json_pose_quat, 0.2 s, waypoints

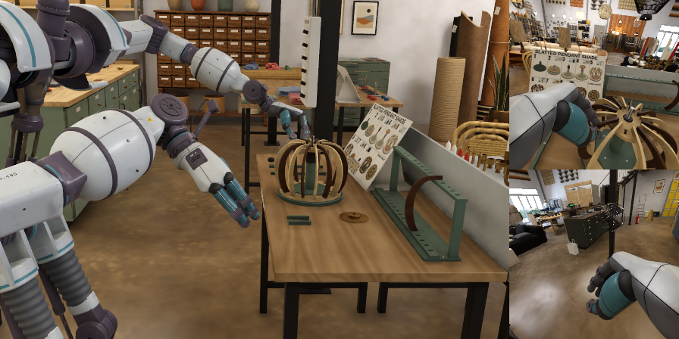R 607 -225 1063, 53 25 -81, 44 -90 0, 15, tips 21 40 154, 33 75 155, 9 75 155. L 591 678 1005, 37 -49 -79, -82 -56 -4, 2, tips 21 -45 154, 29 -67 154, 6 -67 152. Base. Camera 827 -1150 1437, -20 94 -29, 98 22 2
{"right": {"position": [0.607, -0.225, 1.063], "rotation": [0.068, -0.927, -0.215, -0.300], "gripper": 0.015, "thumb": [0.021, 0.040, 0.154], "index": [0.033, 0.075, 0.155], "middle": [0.009, 0.075, 0.155]}, "left": {"position": [0.591, 0.678, 1.005], "rotation": [0.134, 0.834, -0.447, 0.293], "gripper": 0.002, "thumb": [0.021, -0.045, 0.154], "index": [0.029, -0.067, 0.154], "middle": [0.006, -0.067, 0.152]}, "base": [0.000, 0.000, 0.000]}

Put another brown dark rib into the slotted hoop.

{"right": {"gripper": 0.014, "thumb": [0.021, 0.040, 0.153]}, "left": {"position": [0.591, 0.677, 1.005], "thumb": [0.021, -0.046, 0.152], "index": [0.029, -0.068, 0.154], "middle": [0.004, -0.066, 0.152]}}
